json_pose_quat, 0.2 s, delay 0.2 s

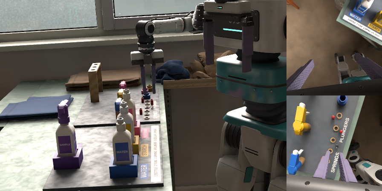R 178 -462 96, 0 1 -100, -87 49 0, 27. L 361 187 333, 0 0 -100, 0 -100 0, 128. Base. Camera 1236 1092 610, -53 -80 -27, -82 57 -6
{"right": {"position": [0.178, -0.462, 0.096], "rotation": [0.002, -0.504, 0.864, 0.002], "gripper": 0.027}, "left": {"position": [0.361, 0.187, 0.333], "rotation": [0.001, 1.000, 0.001, 0.000], "gripper": 0.128}, "base": [0.000, 0.000, 0.000]}

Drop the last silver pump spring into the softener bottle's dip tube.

{"right": {"position": [0.163, -0.470, 0.058], "rotation": [-0.001, -0.507, 0.862, 0.000]}}
